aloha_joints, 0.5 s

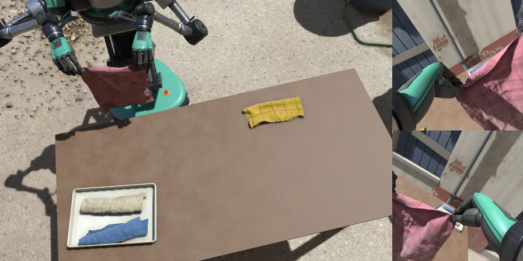R joints 91 68 -55 139 53 -69 68, 478 -128 1165, 49 25 -83, 84 9 53, 0, tips 15 42 126, 22 53 126, 4 47 126, -13 47 122, -28 49 109. L joints 49 32 -23 140 27 -91 44, 484 91 1119, 48 -26 -84, -85 10 -52, 0, tips 15 -38 126, 20 -52 126, 4 -51 126, -13 -46 122, -27 -49 109. Torso joints 229. Base. Camera 1298 234 2154, -42 2 -91, 20 98 -7
[0.860, 0.554, -0.399, 2.436, 0.470, -1.583, 0.774, 0.00, 0.015, -0.038, 0.126, 0.020, -0.052, 0.126, 0.004, -0.051, 0.126, -0.013, -0.046, 0.122, -0.027, -0.049, 0.109, 1.582, 1.194, -0.954, 2.421, 0.921, -1.210, 1.179, 0.00, 0.015, 0.042, 0.126, 0.022, 0.053, 0.126, 0.004, 0.047, 0.126, -0.013, 0.047, 0.122, -0.028, 0.049, 0.109, 0.229, 0.000, 0.000, 0.000]

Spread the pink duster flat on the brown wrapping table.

[0.723, 0.609, -0.423, 2.457, 0.396, -1.461, 0.791, 0.00, 0.016, -0.057, 0.119, 0.020, -0.041, 0.122, 0.005, -0.046, 0.124, -0.013, -0.046, 0.122, -0.027, -0.049, 0.109, 1.483, 1.231, -1.001, 2.463, 0.787, -1.141, 1.233, 0.00, 0.017, 0.061, 0.119, 0.020, 0.043, 0.123, 0.004, 0.043, 0.123, -0.013, 0.048, 0.122, -0.028, 0.050, 0.109, 0.229, 0.000, 0.000, 0.000]
